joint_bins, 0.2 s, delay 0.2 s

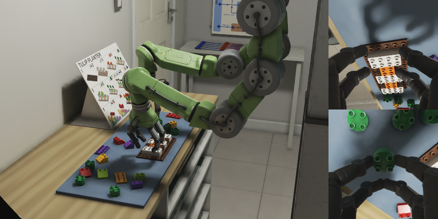R joints -5 -9 60 50 136 125 5, 514 -161 72, 0 0 -100, -72 69 0, 25, tips 18 -19 146, 18 21 147, -18 5 141, -18 -5 141. L joints -7 -8 28 91 140 146 -57, 433 83 74, -6 -29 -96, 98 -20 0, 43, tips 18 29 147, 18 -30 147, -18 -28 146, -18 28 146. Torso joints 724. Base. Camera -14 1462 724, 26 -90 -34, -96 -28 1

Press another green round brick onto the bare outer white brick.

116 116 137 132 126 131 105 20 128 128 128 128 128 128 128 128 128 128 128 128 144 120 147 114 110 131 79 85 128 128 128 128 128 128 128 128 128 128 128 128 128 128 128 128
